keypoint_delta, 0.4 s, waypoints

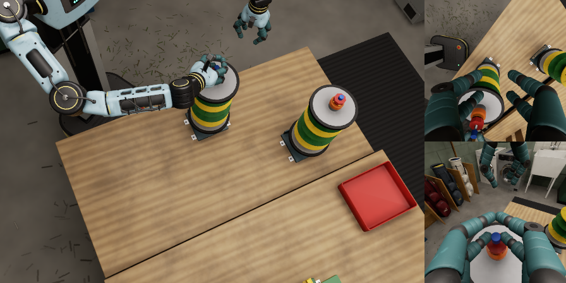R 111 1124 705, 50 44 74, 82 3 -57, 0, tips 19 -6 130, 19 7 130, -19 15 131, -19 -13 131. L 219 1121 822, 0 100 0, 91 0 -41, 36, tips 19 26 131, 19 -27 131, -19 -26 131, -19 26 131. Base. Camera 1589, 8 93 36, 100 -8 0

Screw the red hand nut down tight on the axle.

R501506501t500502500i500497499m500493498r500506498 L500500499504501500495501503t500501500i500500501m500500500r500500501 B500500500
